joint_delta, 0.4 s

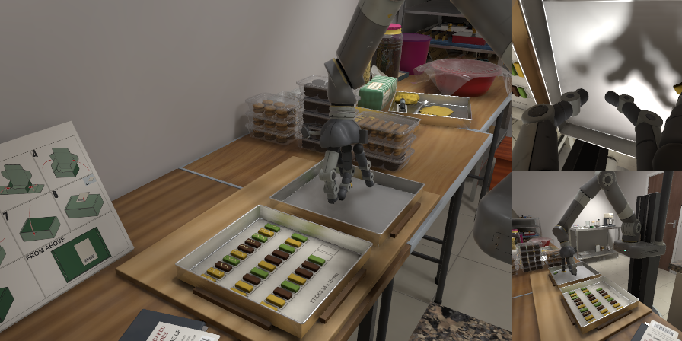R joints -21 40 -33 111 23 65 26, 515 17 59, -18 24 -95, 13 -95 -27, 26, tips 0 -26 176, 30 127 155, 0 24 178, -30 125 157. Torso joints 666. Camera -60 897 608, 63 -65 -43, -72 -69 -1

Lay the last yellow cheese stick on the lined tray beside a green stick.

R487519511457500520526499t500499501i500497503m500500500r500500500
